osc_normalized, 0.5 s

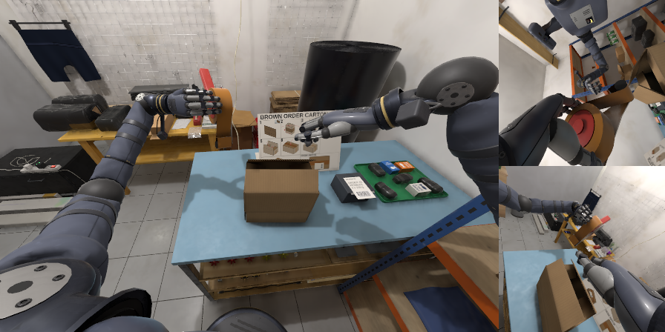R 481 -44 1141, -2 17 -98, 47 87 14, 0, tips 64 96 80, 23 81 105, 5 85 111, -13 79 106, -31 69 91. L 586 285 1168, 61 -78 -13, 70 61 -36, 96, tips 16 11 123, 21 -106 124, 4 -106 126, -12 -102 122, -28 -100 105. Base. Head 17 43. Camera 130 25 1395, 70 22 -68, 30 -96 0

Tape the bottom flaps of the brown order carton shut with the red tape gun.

[0.098, 0.182, 0.134, 0.053, -0.214, 0.348, 1.00, 0.000, 0.000, 0.000, 0.000, 0.000, 0.000, 0.000, 0.000, 0.000, 0.000, 0.000, 0.000, 0.000, 0.000, 0.000, -0.262, -0.150, 0.234, 0.083, -0.377, -0.416, -0.80, 0.000, 0.000, 0.000, 0.000, 0.000, 0.000, 0.000, 0.000, 0.000, 0.000, 0.000, 0.000, 0.000, 0.000, 0.000, 0.000, 0.000, 0.000, 0.000, 0.000]
